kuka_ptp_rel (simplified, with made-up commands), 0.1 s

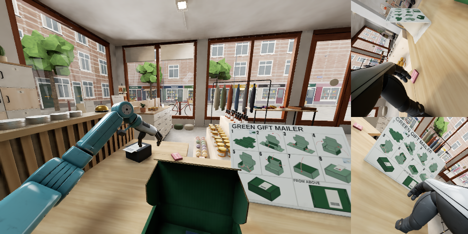R joints 90 52 -28 116 66 -113 41, 552 -300 969, 0 0 -100, 100 1 0, 67, tips 15 5 124, 21 88 125, 4 87 125. L joints 102 42 -37 64 70 -87 -48, 718 381 963, 29 23 -93, -62 78 0, 72, tips 15 -3 125, 21 -90 125, 4 -91 126. Torso joints 106. Base. Head 23 11. Camera 253 36 1210, 90 39 -19, 39 -92 0

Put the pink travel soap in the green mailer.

R: PTP_REL {A1 0.04, A2 0.00, A3 0.02, A4 0.08, A5 0.04, A6 -0.06, A7 0.07}
R: GRIP(67.3)
L: PTP_REL {A1 -0.04, A2 0.08, A3 0.04, A4 0.13, A5 0.04, A6 -0.03, A7 0.05}
L: GRIP(72.4)
SET_base({forward 21.1, left 11.2, turn_left 0.03})
